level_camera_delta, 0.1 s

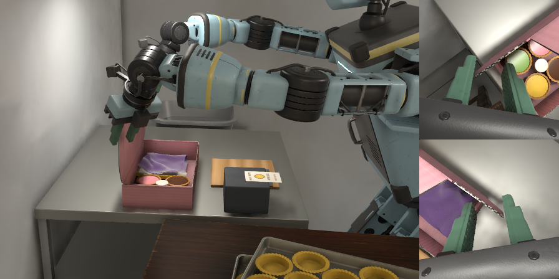R -178 382 1407, -37 87 -33, -72 -4 69, 32. L -189 381 1024, -35 86 36, 77 4 64, 32. Base. Camera 580, 1 35 94, 100 -3 0

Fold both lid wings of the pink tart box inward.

R502500500500500500495 L502500500500500500496 B500500500
